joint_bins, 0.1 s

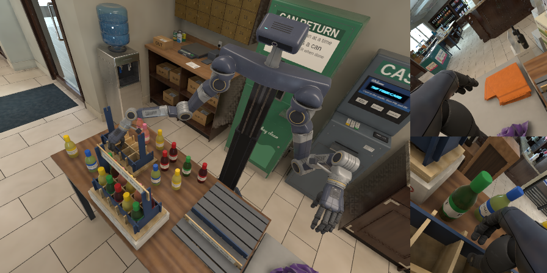R joints 69 38 -28 48 42 -52 -49, 455 -615 74, 1 -7 -100, 98 -19 2, 20, tips 15 29 125, 23 64 125, 6 64 125, -10 41 59, -22 41 53. L joints 80 32 -37 117 46 -91 -14, 424 409 347, 24 1 -97, -97 -4 -24, 96, tips 15 12 123, 21 -106 124, 4 -106 125, -13 -107 122, -28 -104 102. Torso joints 786. Base. Camera 983 122 1013, -69 -27 -67, -48 86 15

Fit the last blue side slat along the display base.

129 128 128 132 126 125 130 61 128 128 128 128 128 128 128 128 128 128 128 130 128 127 130 128 128 128 128 128 128 128 255 128 128 128 128 128 128 128 128 128 128 128 128 128 128 128 128 128 128 128
